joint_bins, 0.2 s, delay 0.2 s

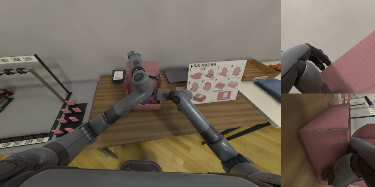R joints 10 33 -23 109 58 -50 -82, 587 -117 814, 68 10 -72, -9 99 5, 3, tips 16 37 123, 24 56 124, 6 57 124, -14 58 121. L joints 32 13 -43 101 -48 -77 66, 643 50 1062, 74 22 -63, -61 -16 -77, 62, tips 17 -8 123, 27 -86 125, 6 -87 125, -16 -86 121. Torso joints 630. Base. Head 2 49. Camera 127 2 1381, 65 2 -76, 3 -100 0

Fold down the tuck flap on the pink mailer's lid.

128 128 128 128 128 128 128 0 128 128 128 128 128 128 128 128 128 128 128 128 125 138 119 121 97 133 157 165 128 128 128 128 128 128 128 128 128 128 128 128 128 128 128 128 128 128
